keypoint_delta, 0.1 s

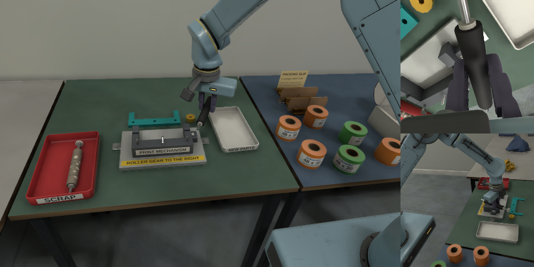R 36 401 600, 1 100 3, 96 0 -26, 20. Camera 510, 4 64 77, 100 -7 0

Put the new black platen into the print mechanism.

R471500490518500508491500496
